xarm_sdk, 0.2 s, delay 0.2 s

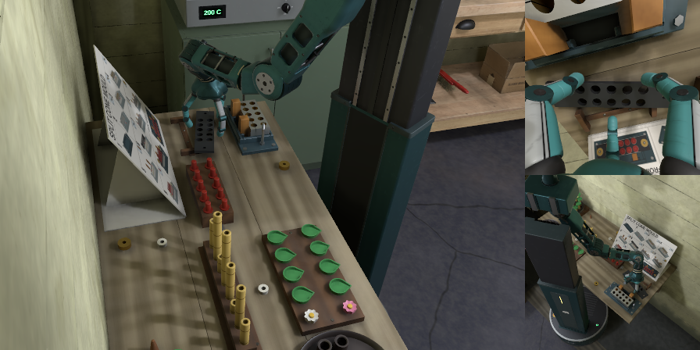R 74 -426 862, 5 5 -100, 94 32 6, 96, tips 0 -56 153, 49 28 153, -49 28 153. Base. Camera 910 544 1741, -57 -51 -64, -70 71 6
arm.set_servo_cartesian([73.8, -426.4, 861.9, 176.3, -2.1, 108.9])
arm.set_gripper_position(550)
arm.move_thumb(0.0, -56.1, 152.7)
arm.move_index(48.6, 28.0, 152.5)
arm.move_middle(-48.7, 28.1, 152.5)
base.move(0.0, 0.0, 0.0)

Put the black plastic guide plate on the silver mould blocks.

arm.set_servo_cartesian([73.5, -426.4, 839.7, 176.4, -1.9, 108.7])
arm.set_gripper_position(555)
arm.move_thumb(0.0, -56.8, 152.6)
arm.move_index(49.0, 28.7, 152.5)
arm.move_middle(-49.0, 28.6, 152.4)
